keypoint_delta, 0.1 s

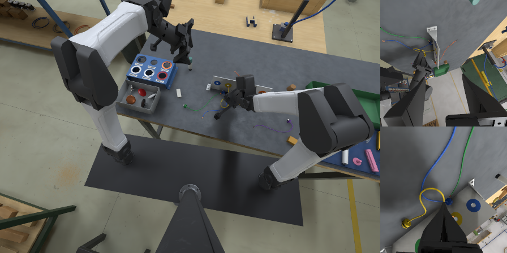R 183 640 406, -4 75 66, -60 -55 58, 0. L -4 442 498, 80 60 7, 12 -27 95, 75. Camera 680, 0 93 36, 100 0 0

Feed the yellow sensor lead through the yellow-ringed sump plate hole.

R500499502501497504501496504 L500500500500500500500500500
